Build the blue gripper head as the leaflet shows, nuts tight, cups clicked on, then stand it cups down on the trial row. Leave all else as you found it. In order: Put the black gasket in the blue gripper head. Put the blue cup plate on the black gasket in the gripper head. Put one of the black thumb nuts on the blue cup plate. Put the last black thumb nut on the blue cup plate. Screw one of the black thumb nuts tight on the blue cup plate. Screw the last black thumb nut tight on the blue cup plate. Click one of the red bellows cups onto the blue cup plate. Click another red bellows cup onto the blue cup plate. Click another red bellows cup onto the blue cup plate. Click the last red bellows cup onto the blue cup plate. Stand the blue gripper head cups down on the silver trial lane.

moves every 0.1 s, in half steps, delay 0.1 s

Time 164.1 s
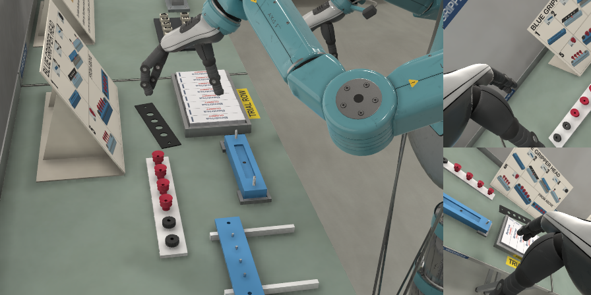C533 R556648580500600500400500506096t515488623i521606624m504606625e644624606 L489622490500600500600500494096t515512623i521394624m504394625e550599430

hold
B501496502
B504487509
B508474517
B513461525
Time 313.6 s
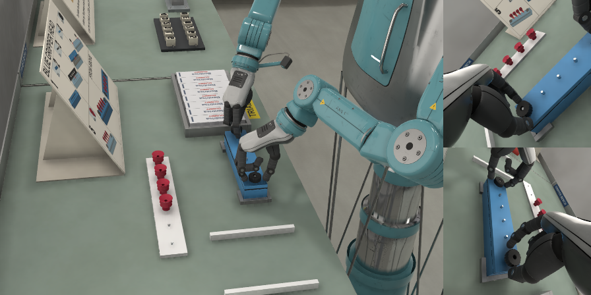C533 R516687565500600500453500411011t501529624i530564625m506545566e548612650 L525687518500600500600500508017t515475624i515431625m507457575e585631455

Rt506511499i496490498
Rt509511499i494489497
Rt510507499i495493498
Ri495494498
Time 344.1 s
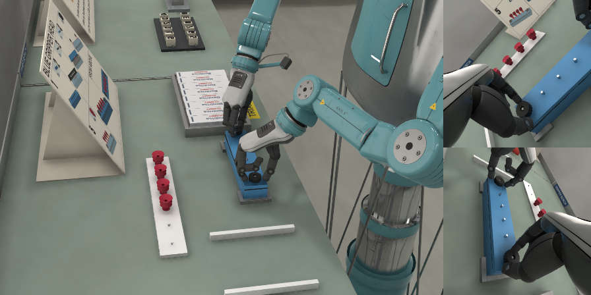C533 R516687565500600500454500411011t515528625i516565625m506544569e548612650 L525687518500600500600500508017t515475624i515431625m507457575e585631455

Rt496498500i504503500
Rt488501500i511499500
Rt483506500i515495500
R500502500t485508500i513493500
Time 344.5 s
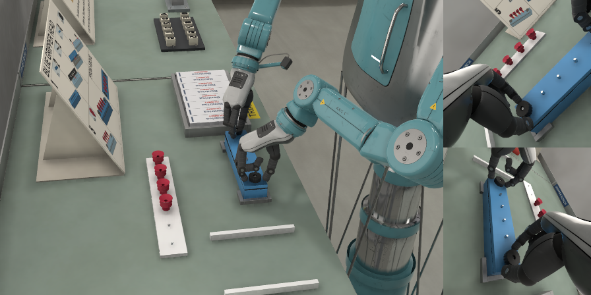C533 R516687565500600500454500411017t512525624i520569625m506544569e548612650 L525687518500600500600500508017t515475624i515431625m507457575e585631455

Rt494509500i505492499
Rt503510499i498490498
Rt509511499i494488497
Rt510507500i494492498
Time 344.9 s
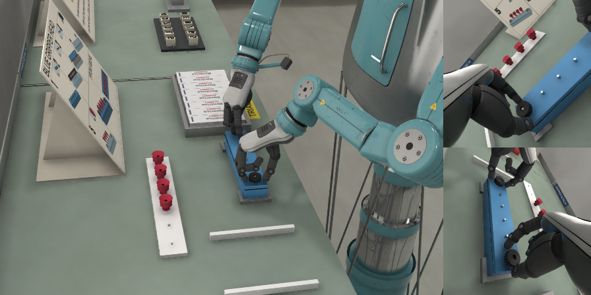C533 R516687565500600500453500411003t499534624i530560624m506544569e548612650 L525687518500600500600500508017t515475624i515431625m507457575e585631455

Rt510506500
Rt510506499i495494498
Rt511507498i495494497
Rt512508498i494494497
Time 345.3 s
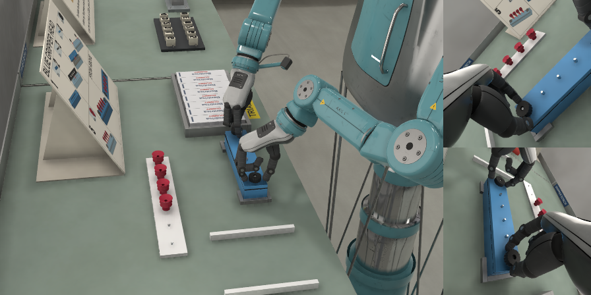C533 R516687565500600500454500411004t502532625i527559625m506544569e548612650 L525687518500600500600500508017t515475624i515431625m507457575e585631455

Rt512508497i493494497
Rt512509497i493493497
Rt511510497i494491497
R500500500t509512497i496491497
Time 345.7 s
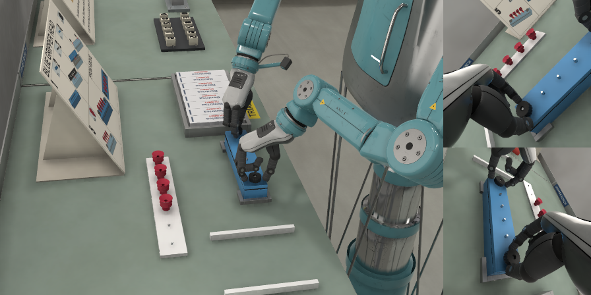C533 R516687565500600500454500411010t510529624i520563625m506544569e548612650 L525687518500600500600500508017t515475624i515431625m507457575e585631455

Rt505501499i497501500
Rt505498499i499504500
Rt504497499i499505500
Rt500498500i502504500
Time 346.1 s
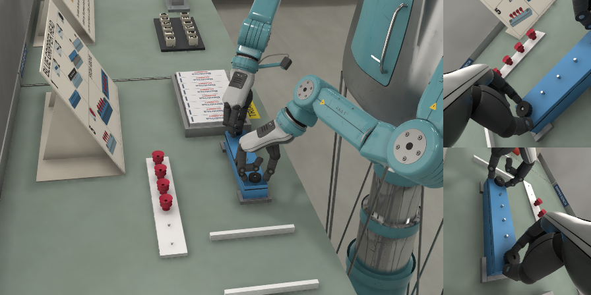C533 R516687565500600500454500411013t514526624i515565625m506544569e548612650 L525687518500600500600500508017t515475624i515431625m507457575e585631455

Rt491500500i508501500
Rt485504500i514497500
Rt484507500i514493500
Rt491508500i509492500
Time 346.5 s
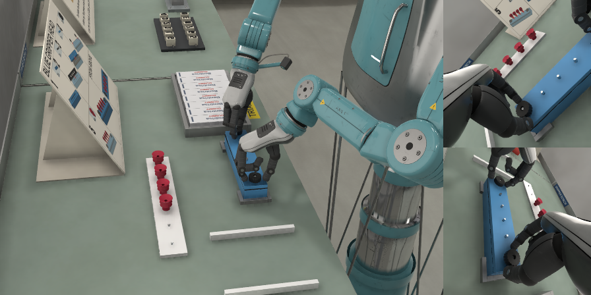C533 R516687565500600500454500411015t508526624i523568625m506544569e548612650 L525687518500600500600500508017t515475624i515431625m507457575e585631455

Rt500510500i501491499
Rt507511499i495489497
Rt508511499i493489497
Rt509507499i495493498
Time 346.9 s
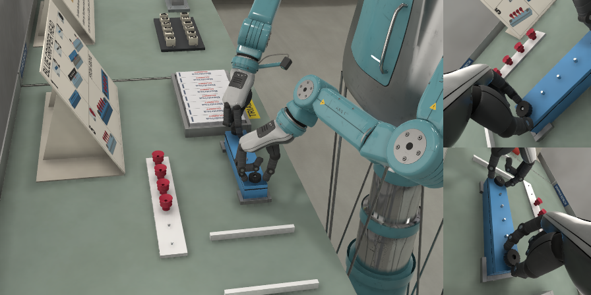C533 R516687565500600500453500411002t501534624i530558624m506544569e548612650 L525687518500600500600500508017t515475624i515431625m507457575e585631455

Rt509506499i495494498
Rt510506498i494494497
Rt511507498i493494497
Rt512507498i493494497
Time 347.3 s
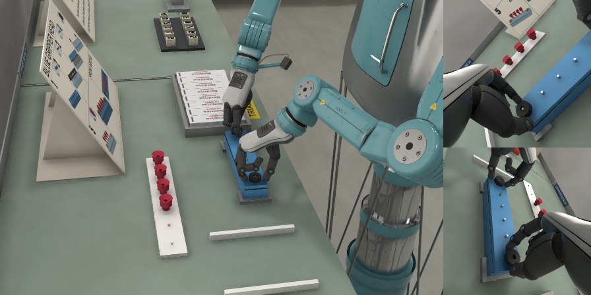C533 R516687565500600500454500411005t503532624i526560625m506544569e548612650 L525687518500600500600500508017t515475624i515431625m507457575e585631455

Rt513509498i494493497
Rt512510497i494492497
Rt511511497
hold
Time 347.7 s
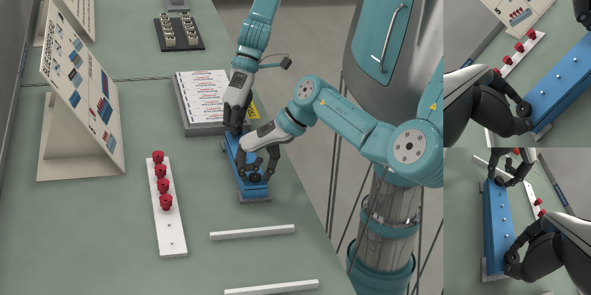C533 R516687565500600500454500411011t512528625i517564625m506544569e548612650 L525687518500600500600500508017t515475624i515431625m507457575e585631455

Rt504499499i498502500
Rt504497499i498505500
Rt502497500i499505500
Rt495499500i505503500
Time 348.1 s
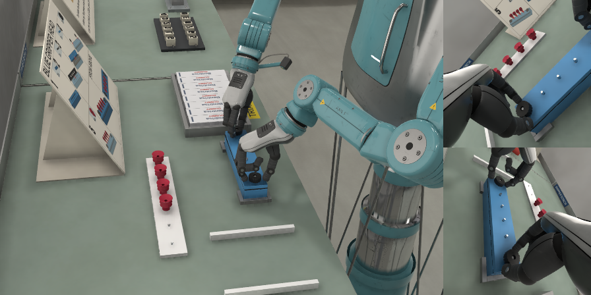C533 R516687565500600500454500411015t516526624i515567625m506544569e548612650 L525687518500600500600500508017t515475624i515431625m507457575e585631455

Rt487502500i512499500
Rt484507500i516494500
Rt488508500i512492500
Rt496509500i504491499
